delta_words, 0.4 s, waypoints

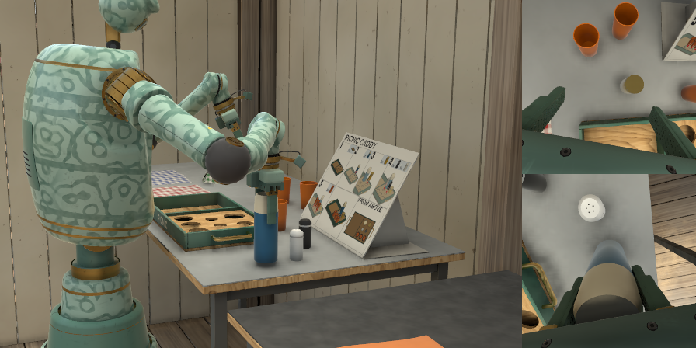R 14 434 1725, 0 100 1, 39 1 -92, 59. L -56 345 2298, 42 91 5, 12 0 -99, 110. Base. Camera 556, 0 19 98, 100 0 0

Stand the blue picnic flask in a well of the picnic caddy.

R left 3 up 46 away 14 ccw 1 close 10 L right 0 B500500500
